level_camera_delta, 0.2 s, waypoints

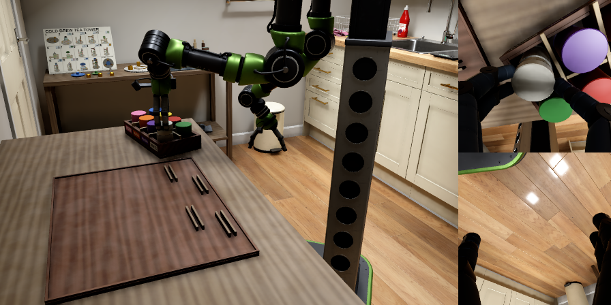R 160 648 1592, 7 99 14, -93 2 36, 126, tips 0 -75 146, 12 74 147, -12 74 147. L -197 392 1156, 0 100 -4, 0 4 100, 41, tips 0 29 144, 12 -29 146, -12 -30 146. Base. Camera 1308, 0 39 92, 100 0 0

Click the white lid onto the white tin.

R500500500i500500500m500500500 L500508500500500500485t500475492i500524493m500525493 B500500500
